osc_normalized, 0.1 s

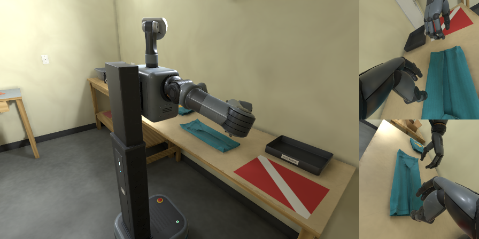R 439 -234 929, 0 1 -100, 52 85 1, 39, tips 17 19 124, 26 75 125, 6 75 125, -15 75 121. L 518 -16 938, 0 0 -100, -53 85 0, 39, tips 17 -19 124, 26 -75 125, 6 -75 125, -15 -76 121. Base. Camera -430 -855 1448, 56 73 -40, 80 -61 2

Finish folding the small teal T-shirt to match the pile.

[-0.023, 0.007, -0.012, -0.001, -0.002, 0.092, 0.17, 0.000, 0.000, 0.000, 0.000, 0.000, 0.000, 0.000, 0.000, 0.000, 0.000, 0.000, 0.000, 0.028, -0.097, -0.011, 0.004, 0.003, -0.081, 0.17, 0.000, 0.000, 0.000, 0.000, 0.000, 0.000, 0.000, 0.000, 0.000, 0.000, 0.000, 0.000, 0.000, 0.000, 0.000]
